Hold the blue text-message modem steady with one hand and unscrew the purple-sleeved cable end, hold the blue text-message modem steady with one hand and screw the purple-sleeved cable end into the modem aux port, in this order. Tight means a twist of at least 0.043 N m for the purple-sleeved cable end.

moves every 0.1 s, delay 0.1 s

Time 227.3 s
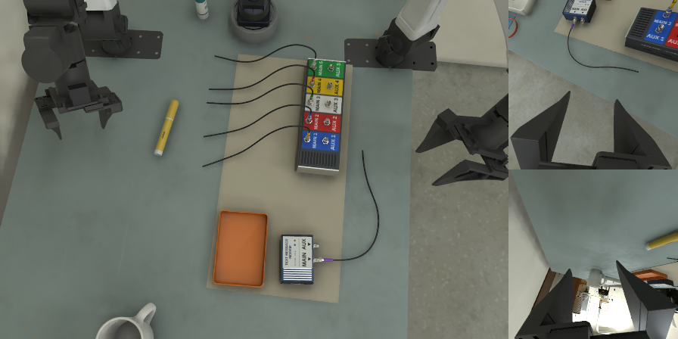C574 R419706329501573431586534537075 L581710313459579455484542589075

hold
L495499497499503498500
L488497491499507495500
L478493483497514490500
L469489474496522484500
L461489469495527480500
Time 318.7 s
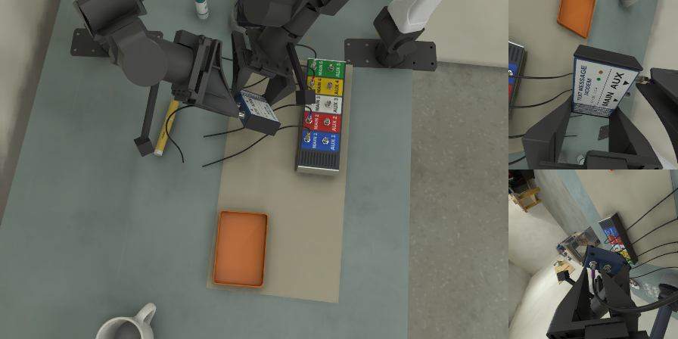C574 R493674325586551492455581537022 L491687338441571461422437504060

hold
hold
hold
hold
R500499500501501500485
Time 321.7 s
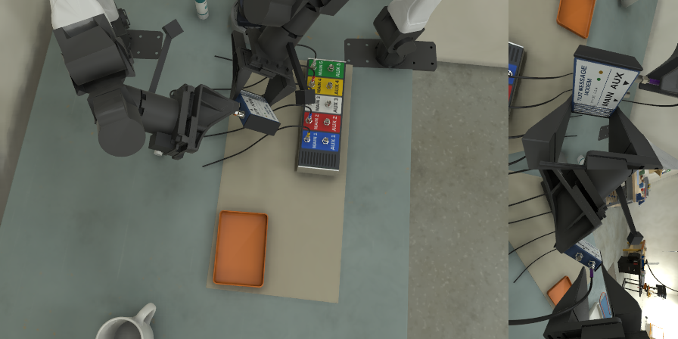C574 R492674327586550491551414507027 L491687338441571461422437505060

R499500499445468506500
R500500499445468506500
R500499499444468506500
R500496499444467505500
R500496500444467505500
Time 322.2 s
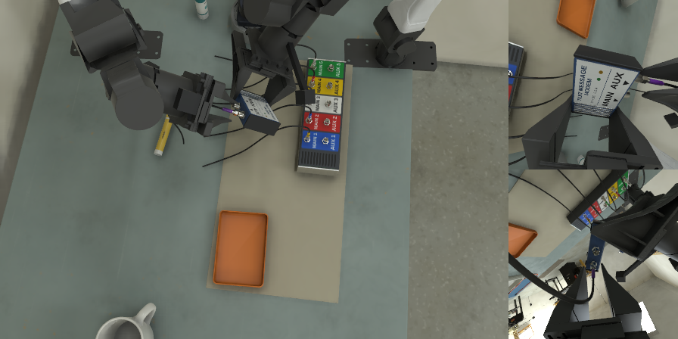C574 R492675326586551491526471592027 L491687338441571461422437505060

R501499499444468505500
R502501499444467506500
R502500498444467506495
R502498498444467505500
R501498500447470505484
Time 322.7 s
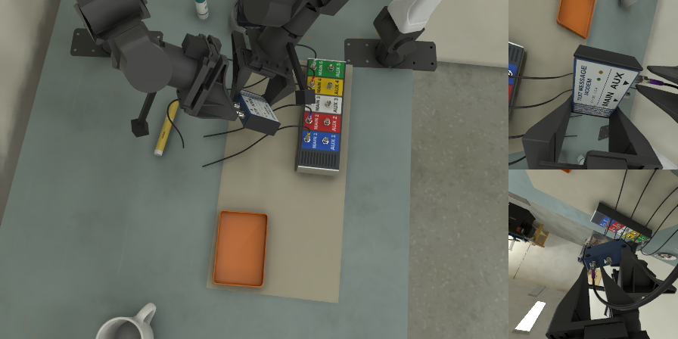C574 R493674325586551492471560574022 L491687338441571461422437505060

R501498500467482503500
R500499500492496500497
R500500501520512497500
R501501502540523495500
R500501501551530495500
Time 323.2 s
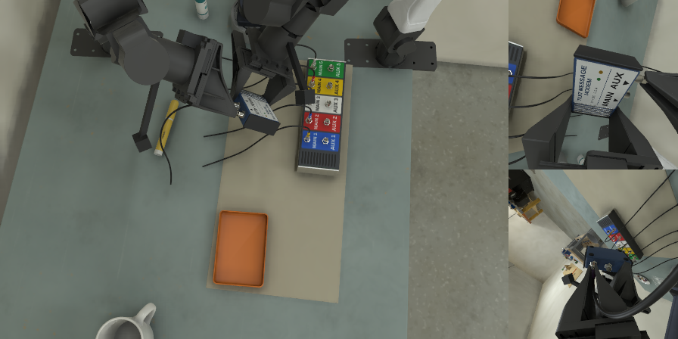C574 R493674325586550491463573558007 L491687338441571462422437505060

R501501502555531494500
R501500503555531494500
R501500504555531494500
R501499504555532494500
R501499504556532494500
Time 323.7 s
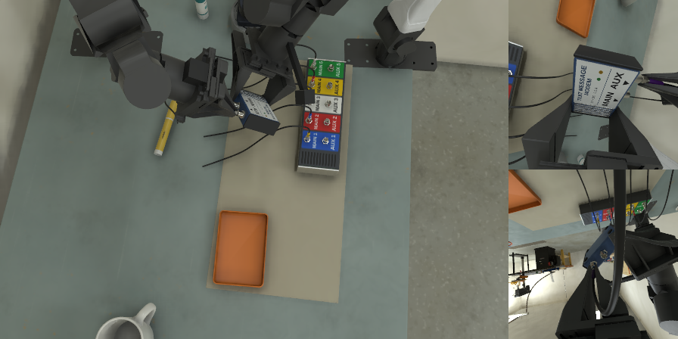C574 R493675325586551490515495599007 L491687338441571462422437505060

R502498504556531493500
R502498504555531493500
R502497504555531494500
R503497504555531493500
R503497503555531492500
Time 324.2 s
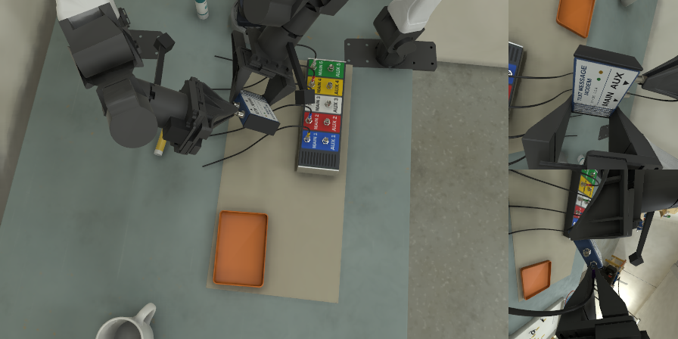C574 R493675326585552490552422534007 L491687338441571461422437505060

R503497502555531492500
R502497501554531493500
R502497500550530494508
R502497500534521496500
R501498500513508498512
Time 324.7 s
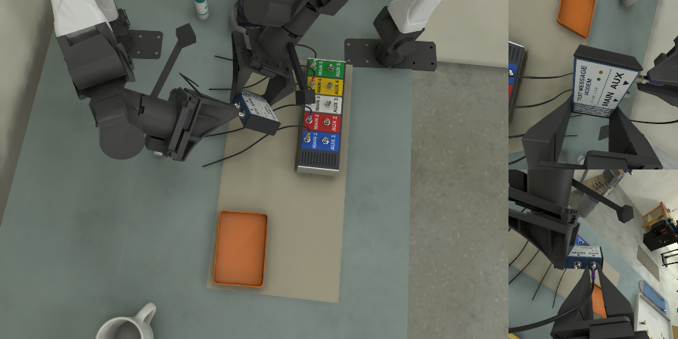C574 R493675326585551491534432435015 L491687338441571461422438504060

R499498500484491500500
R500498502460476503500
R500497500447469505500
R498498499444467505500
R498499500445467506500
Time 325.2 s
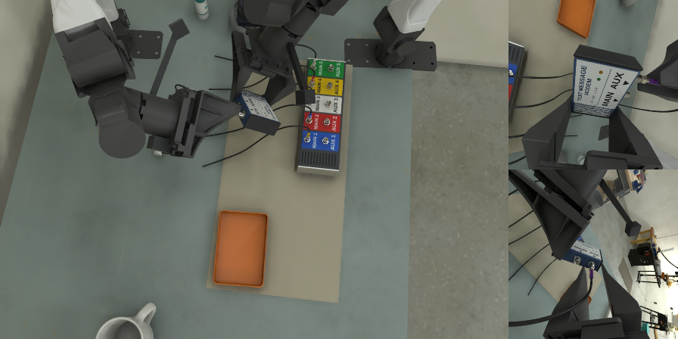C574 R493674327586550490549414485027 L491687338441571461422438504060

R499500500445467506500
R499500499445468506500
R499500499445468506500
R499498499445468506500
R500496499444467505500
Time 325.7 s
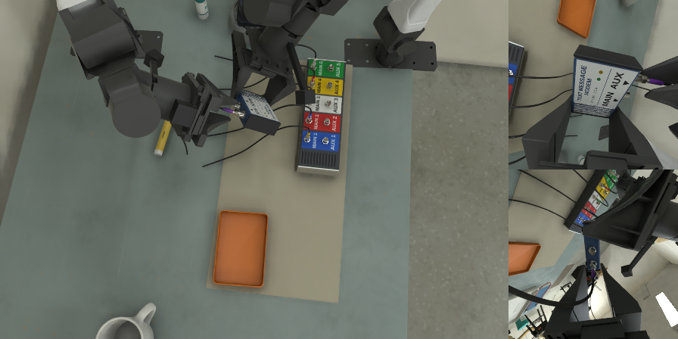C574 R492675326586551491531462587027 L491687338441571461422438504060

R501496499443467505500
R501499500444467505500
R501500499444468506500
R501500498444468506495
R501499499444467505500
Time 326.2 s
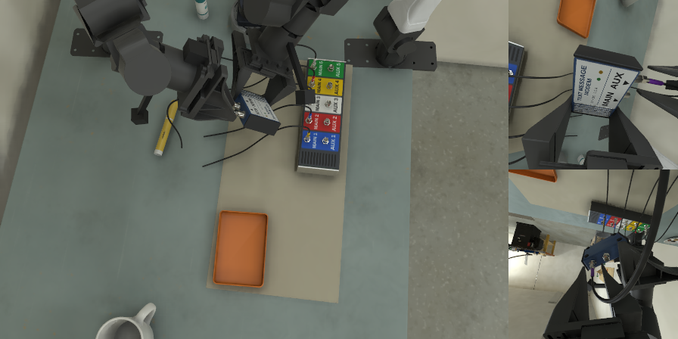C574 R493674326586551491482545587027 L491687338441571461422438504060

R501498499447469505500
R501498500465480503500
R501498500484491501500
hold
hold
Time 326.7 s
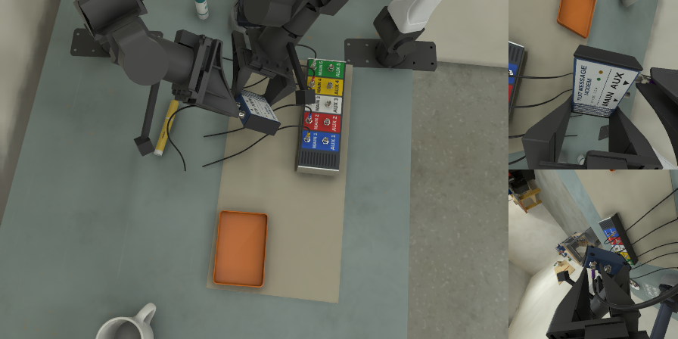C574 R493674325586551491455582537022 L491687338441571461422438504060

hold
hold
hold
hold
hold
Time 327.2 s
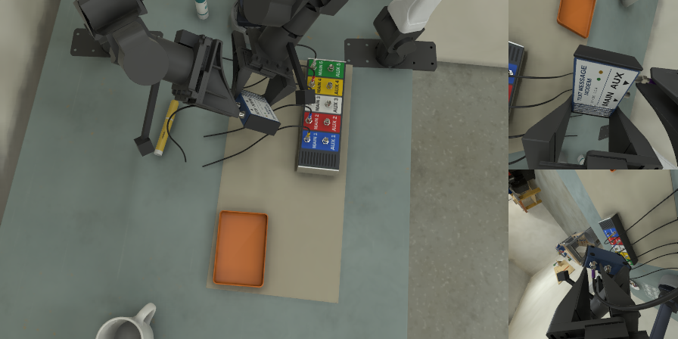C574 R493674325586551491455582537022 L491687338441571461422438504060

hold
hold
hold
hold
hold
